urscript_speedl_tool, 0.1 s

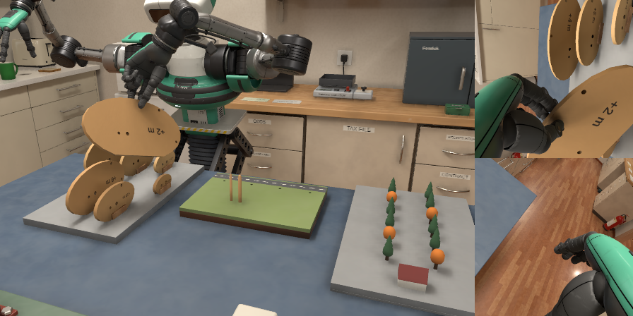R -661 130 1257, 0 100 0, -36 0 -93, 96, tips 15 -12 123, 21 106 124, 4 106 125, -13 107 122, -28 104 102. L -224 206 922, -27 81 -53, 64 -26 -72, 2, tips 17 -48 121, 22 -66 127, 3 -64 127, -10 -40 66, -21 -39 60. Base. Camera 453, -1 35 94, 100 2 0

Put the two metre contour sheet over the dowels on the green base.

speedl(in_tool([0.000, 0.000, 0.000, 0.00, 0.00, 0.00]), a=5) # right
rq_move(0) # right
set_thumb([0.000, 0.000, 0.000]) # right
set_index([0.000, 0.000, 0.000]) # right
set_middle([0.000, 0.000, 0.000]) # right
set_ring([0.000, 0.000, 0.000]) # right
set_little([0.000, 0.000, 0.000]) # right
speedl(in_tool([0.195, 0.099, -0.004, -0.56, -0.40, 0.90]), a=5) # left
rq_move(255) # left
set_thumb([0.000, 0.000, 0.000]) # left
set_index([0.000, 0.000, 0.000]) # left
set_middle([0.000, 0.000, 0.000]) # left
set_ring([0.000, 0.000, 0.000]) # left
set_little([0.000, 0.000, 0.000]) # left
set_base([0.000, 0.000, 0.00])
